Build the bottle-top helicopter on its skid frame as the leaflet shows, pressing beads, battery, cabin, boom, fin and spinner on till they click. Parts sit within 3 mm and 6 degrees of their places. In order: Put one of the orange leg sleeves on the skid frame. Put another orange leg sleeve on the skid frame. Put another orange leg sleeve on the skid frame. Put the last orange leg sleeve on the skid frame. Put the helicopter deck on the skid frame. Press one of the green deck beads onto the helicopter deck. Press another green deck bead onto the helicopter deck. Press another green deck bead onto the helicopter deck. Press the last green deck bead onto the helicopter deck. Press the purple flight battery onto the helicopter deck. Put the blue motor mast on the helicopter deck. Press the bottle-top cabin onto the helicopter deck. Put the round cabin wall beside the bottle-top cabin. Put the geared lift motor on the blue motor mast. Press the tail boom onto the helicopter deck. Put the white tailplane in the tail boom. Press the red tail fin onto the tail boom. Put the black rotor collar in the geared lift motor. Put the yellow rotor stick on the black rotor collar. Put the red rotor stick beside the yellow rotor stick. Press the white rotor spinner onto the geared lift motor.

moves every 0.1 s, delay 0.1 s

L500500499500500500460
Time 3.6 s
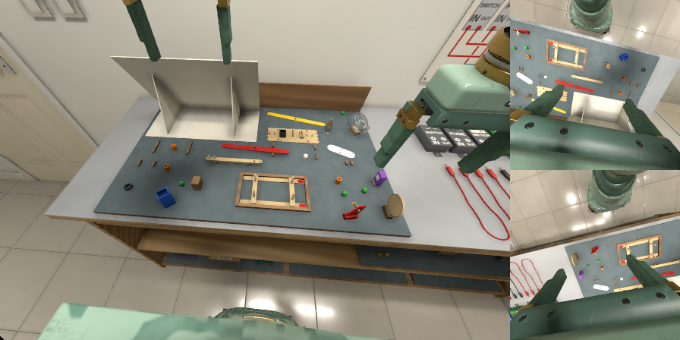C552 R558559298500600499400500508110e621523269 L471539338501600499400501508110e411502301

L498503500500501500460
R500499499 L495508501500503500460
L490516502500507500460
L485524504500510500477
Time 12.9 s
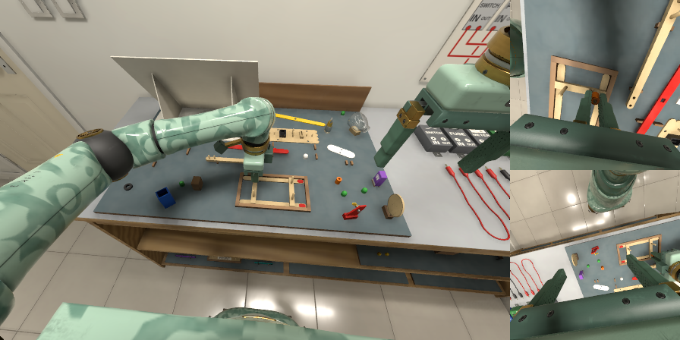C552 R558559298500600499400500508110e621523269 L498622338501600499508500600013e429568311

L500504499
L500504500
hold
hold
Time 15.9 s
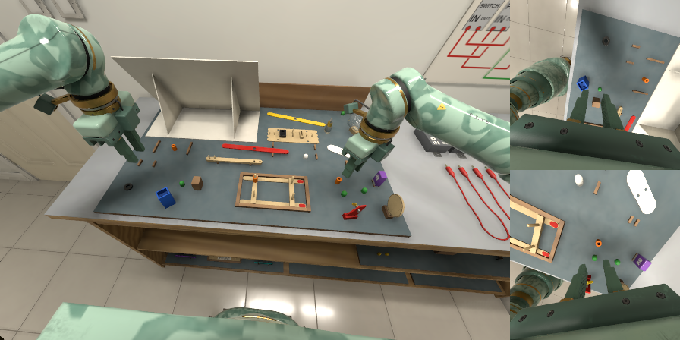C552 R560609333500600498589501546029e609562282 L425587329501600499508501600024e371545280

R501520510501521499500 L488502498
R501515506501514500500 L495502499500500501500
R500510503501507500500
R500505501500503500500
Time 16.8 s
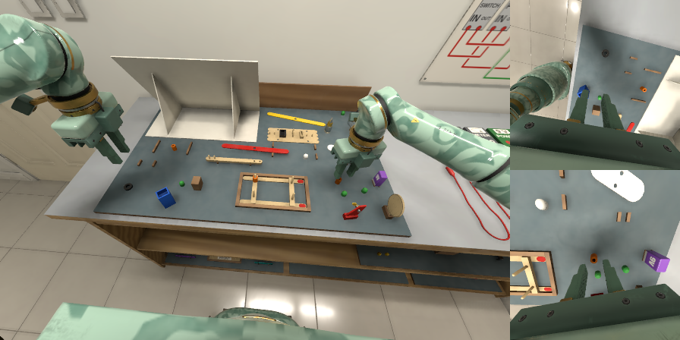C552 R560618337500600499598500518029e607565283 L421588328500600499508501600024e370545278

hold
hold
hold
R499503501501500500500
R498508501
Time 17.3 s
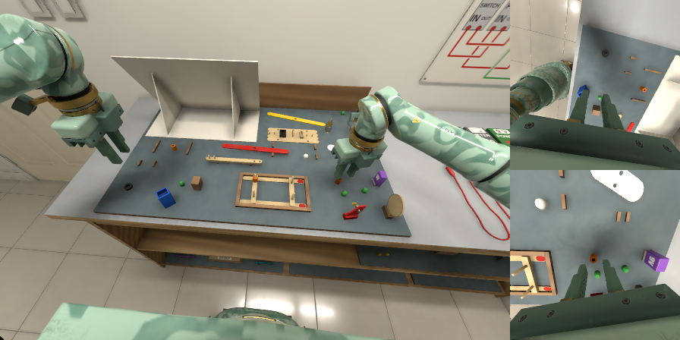C552 R560618338500600499598500519029e607565283 L421587328500600499508501600024e370545278

R498513501500499501500
R498516501e499502500
R499515501e499501500
R500511500
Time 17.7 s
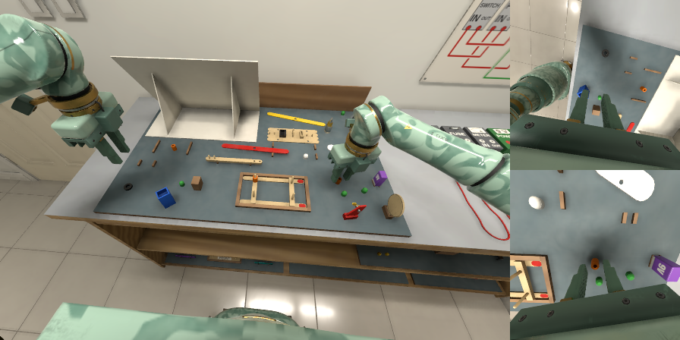C552 R560624338500600499598501519029e606567283 L421587328500600499508501600024e370545278

R500508499501500500500
R500505499
R500502500
hold
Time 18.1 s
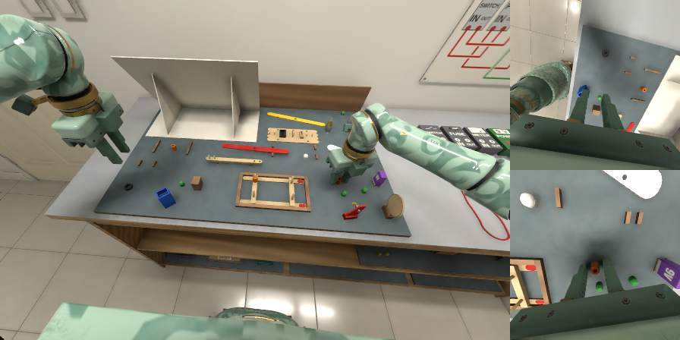C552 R560627338500600500598500519029e606568282 L421588328500600499508501600024e370545278

hold
hold
R500499499500500500471
hold
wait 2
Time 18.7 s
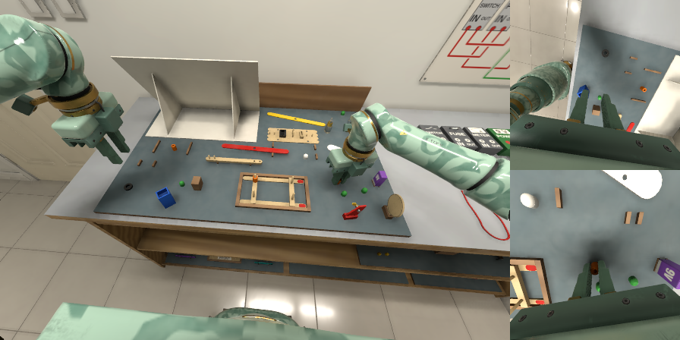C552 R560627338500600500598500519013e606568282 L421588328500600499508501600024e370545278

R500496500
R499490500
R492485499500499500500
R481481498500496500500
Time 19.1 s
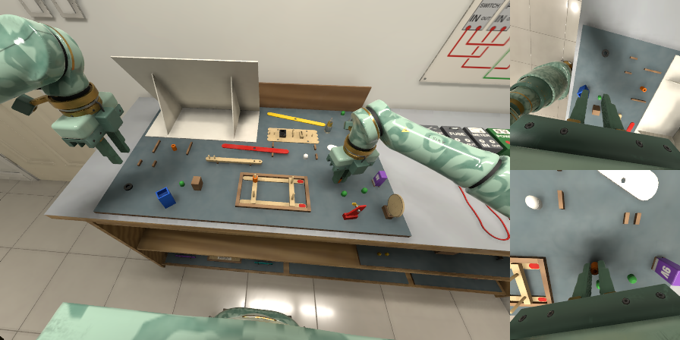C552 R558623338499600500598501520013e606567283 L421588328500600499508501600024e370545278

R468478498500494500500
R457478497499491500500
R450480497499490500500
R449483497500490500500
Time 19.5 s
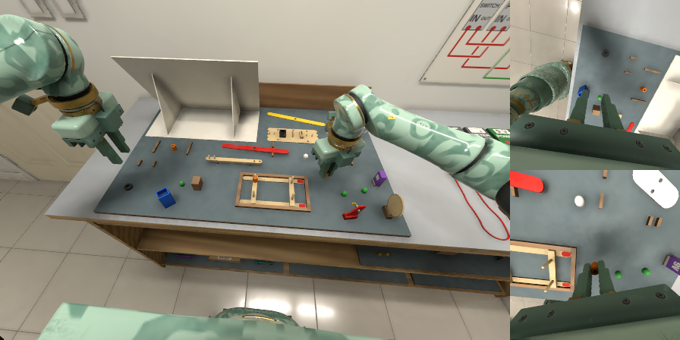C552 R542615337500600499595500531013e598562291 L421588328500600499508501600024e370545278

R454487497500491500500
R463492497500492501500
R474498497500494501500
R485502499
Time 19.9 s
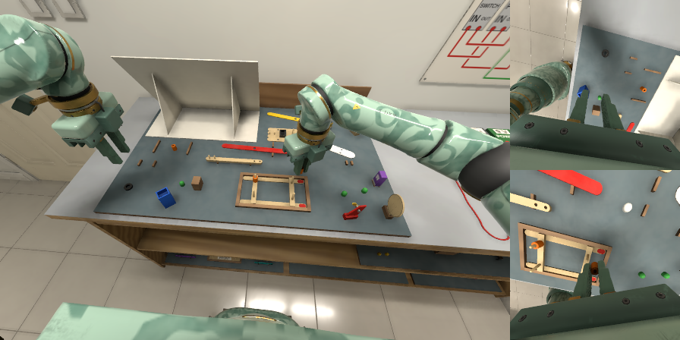C552 R526611336500600499591501542013e587561297 L421588328500600499508501600024e370545278

R493504499500499500500
hold
hold
hold
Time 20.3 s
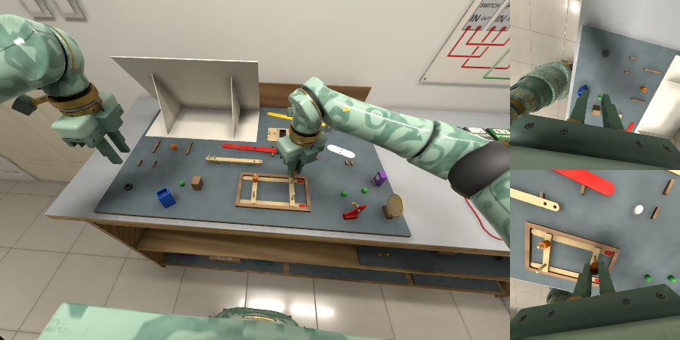C552 R524612336500600499590501543013e585561298 L421588328500600499508501600024e370545278

R501501500
R501503499
R500505499
R500505499
R500505499501499500500
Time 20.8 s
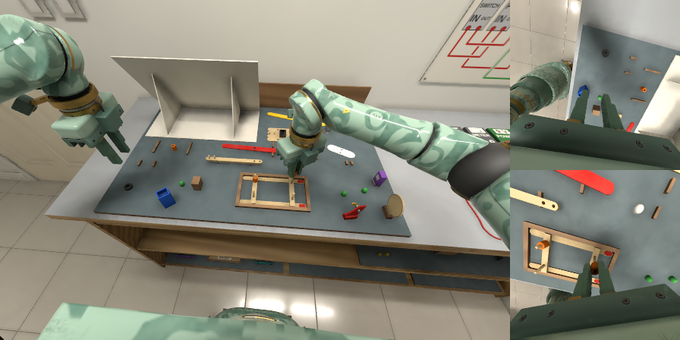C552 R524614335500600499590501543013e585562297 L421588328500600499508501600024e370545278

R501505499
R501506499
R500505499
R500505499
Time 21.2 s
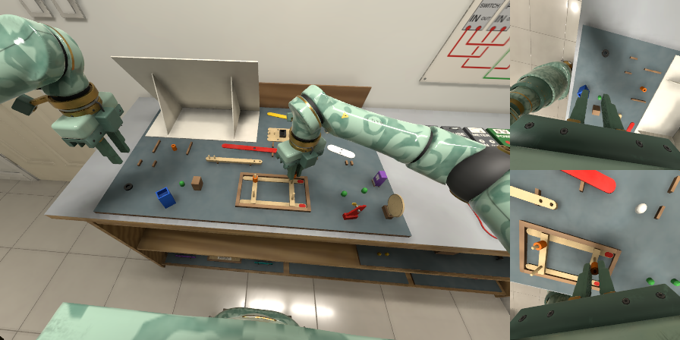C552 R524616335500600500590500544013e586564297 L421588328500600499508501600024e370545278

R500505500
R500505500
R500505499
R500506499
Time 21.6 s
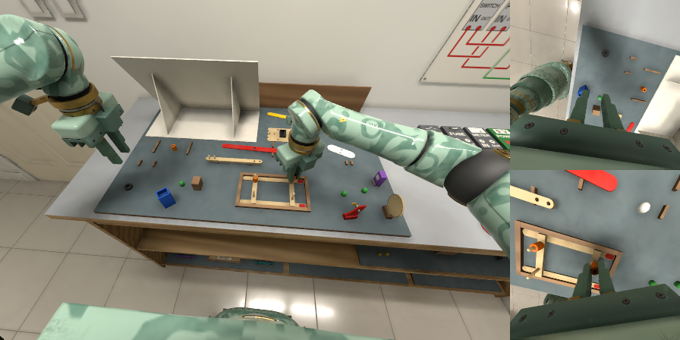C552 R524619335500600500590500544013e585565296 L421588328500600499508501600024e370545278

R500505499
R500505500e500497501
R500505500e501495502
R500505500e500498501
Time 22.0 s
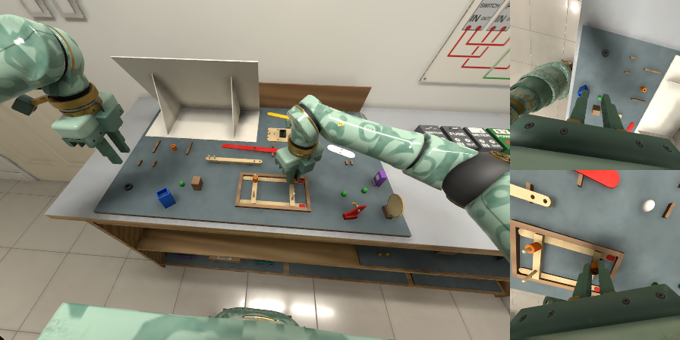C552 R524621335500600500590500544013e585564297 L421588328500600499508501600024e370545278

R500505499
R500505499
R500505499
R500503500
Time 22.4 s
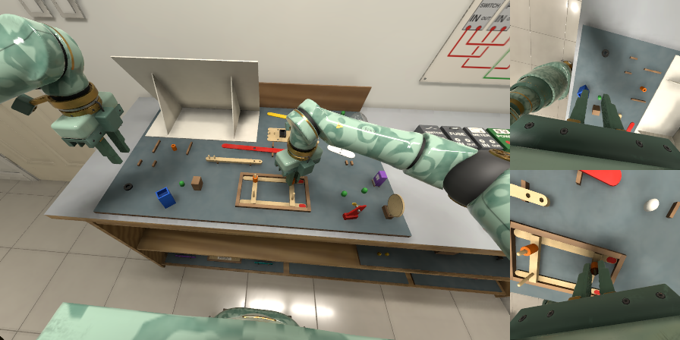C552 R524624335500600500590500544013e585565296 L421588328500600499508501600024e370545278

hold
R500500500
hold
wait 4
R500500500500500500512 L501503505500497500504
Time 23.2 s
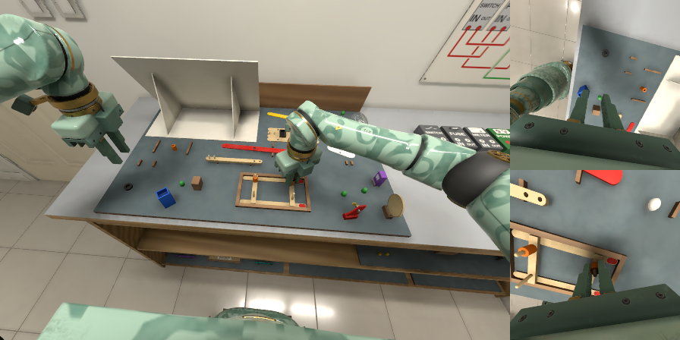C552 R524624335500600500590500544013e585565296 L421588328500600499508501600024e370545278

L502507512500494500500
L503512520500490500500
R500498499 L503516527500486500500
R500493499 L505522537500481500500
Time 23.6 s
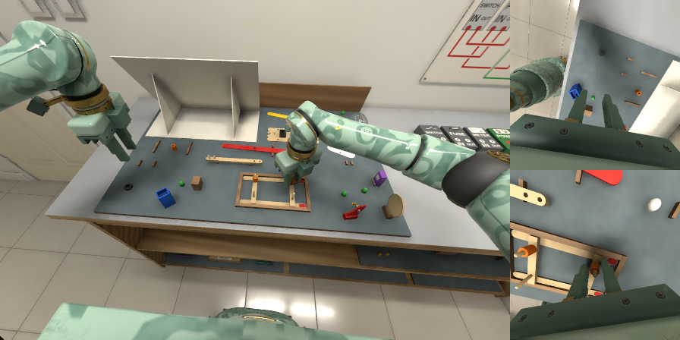C552 R524624335500600500590500544025e585565296 L422591335500600498496502600028e372547281

R501486500 L506526545501478500500
R503476499 L507528548501476500500
R509468497 L506529548501475500500
R524466491 L506529545502476501500
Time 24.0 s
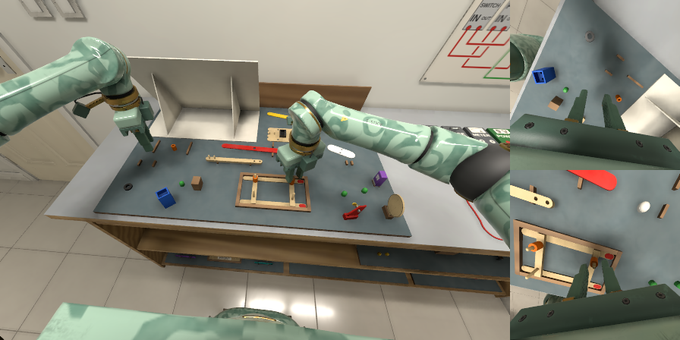C552 R526614335500600500590500544025e588560297 L424604356501600498460503592028e386553295

R539468486 L506528541502479501500
R547471483 L505524533501483500500
R550474483 L504520525501487500500
R551475482 L502515516502492501500
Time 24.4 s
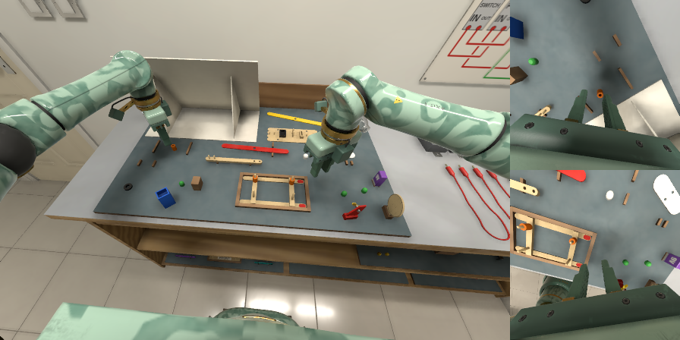C552 R544602329500600501590500544025e605552289 L426615371501600498438502578028e399558304

R552476481 L501510508502496501500
R552477481
R551478481 L499501500
R550479482
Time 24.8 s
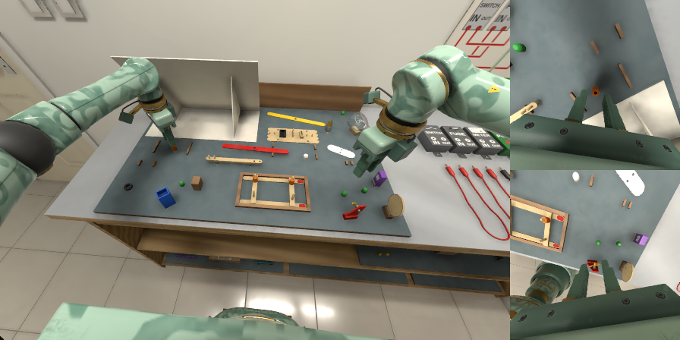C552 R566592321499600500590500544025e620545274 L427618373500600499435501576028e401559305

R548481483
R541486485
R532492488
R521498492
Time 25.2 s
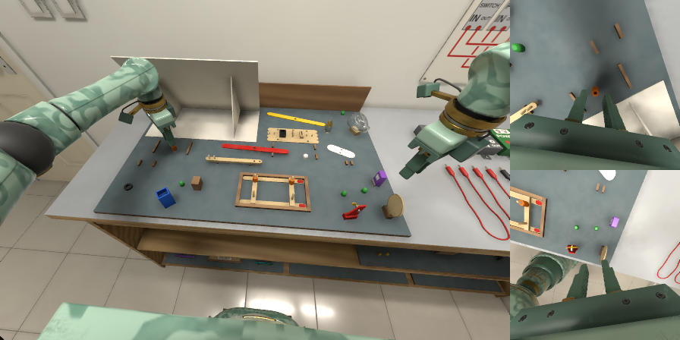C552 R583586315499600500590501544025e629541259 L426618373500600499435501576028e401559305

R512501496
R505501498
hold
hold
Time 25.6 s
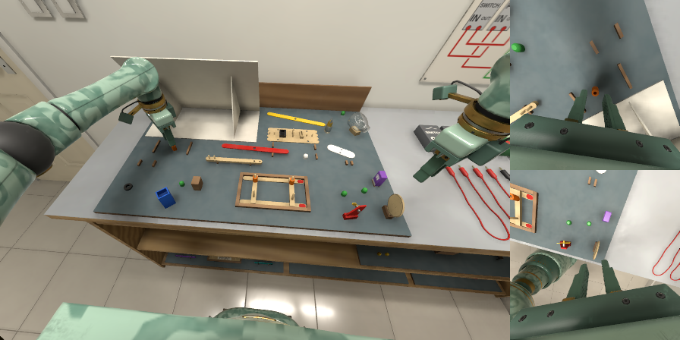C552 R586587314500600500590500544025e630541257 L426618373500600499435501576028e401559305

L501503501500500499500
L501508502
L502513501
L501515501501500500500
L500514500
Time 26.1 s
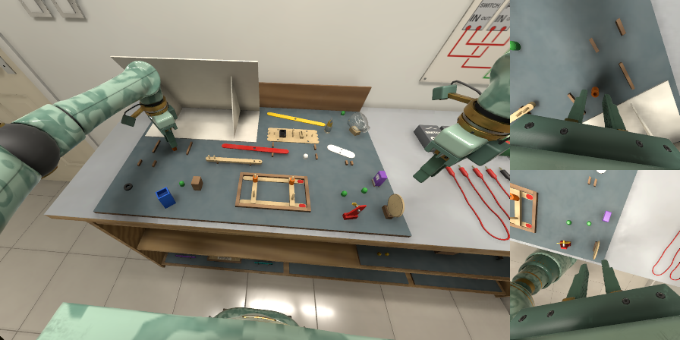C552 R586587314500600500590500544025e630541257 L427622374501600499435501576028e403561305

L500512499
L500508500
R500500499499500500500 L500504500
hold
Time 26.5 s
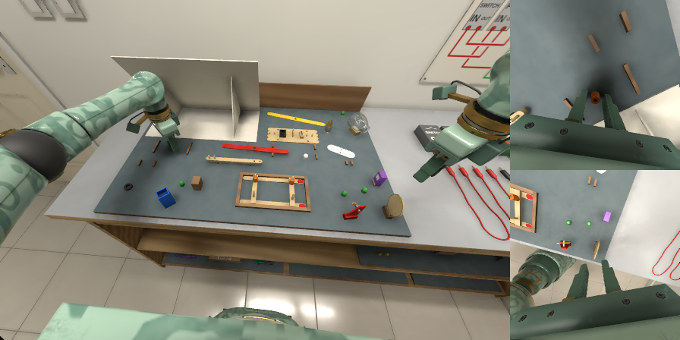C552 R586587314500600500590500544025e630541257 L427627374501600500435501576028e404563305

hold
hold
L500500499500500499471
hold
hold
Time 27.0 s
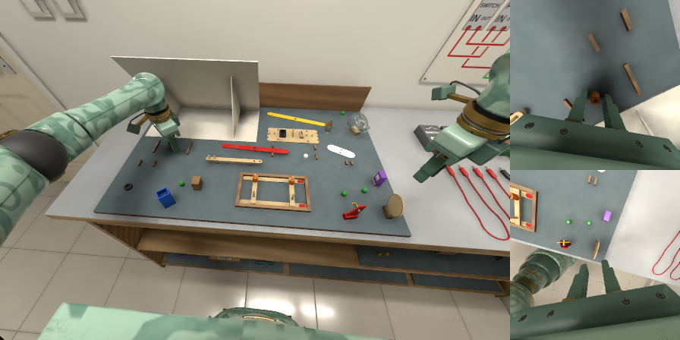C552 R586587314500600499590501544025e630541257 L427627374502600500435501576014e404563305

hold
L501496499
L502490499
L507486495500503500500
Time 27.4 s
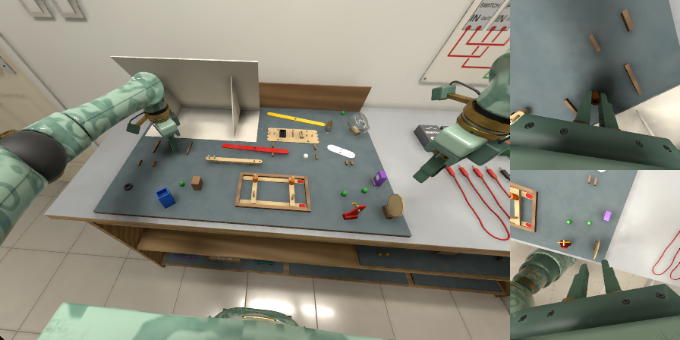C552 R586587314500600499590501544025e630541257 L428625374502600500435501576013e403563305

L516484487500508501500
L528484479500512501500
L538486473499516500500
L544488469499519499500
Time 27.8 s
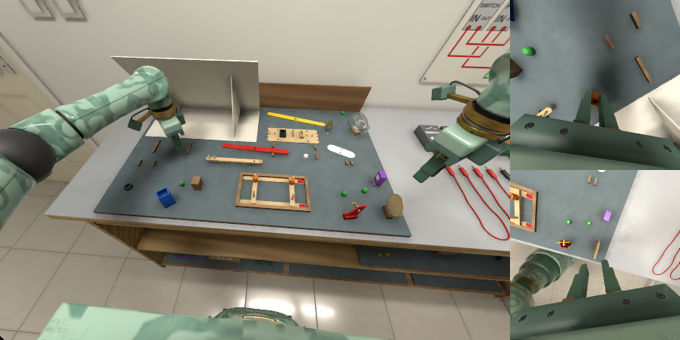C552 R586587314500600499590501544025e630541257 L438619366501600500448500586013e400561304

L546490467499520499500
L546491467499519500500
L547491467500520500500
L546492467500520500500
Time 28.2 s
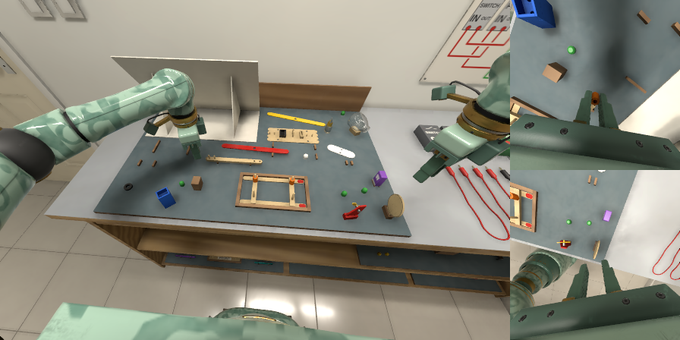C552 R586587314500600499590501544025e630541257 L458615352501600500475500597013e401561305

L546492466499520500500
L547492466499520500500
L547492468500520499500
L545493468500519499500
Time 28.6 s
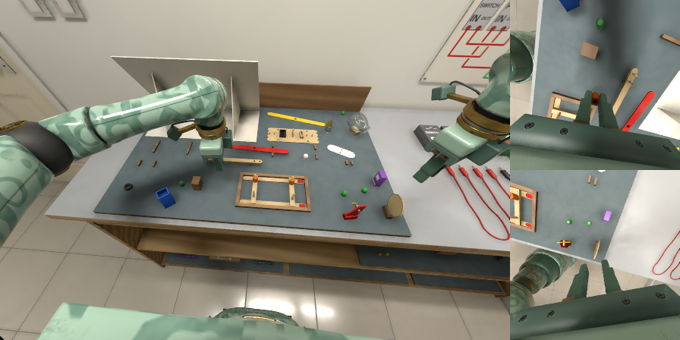C552 R586587314500600499590501544025e630541257 L478612338501600500505500600013e410561309

L543494469499518500500
L538497473499516500500
L532499478500513500500
L521502484500509500500
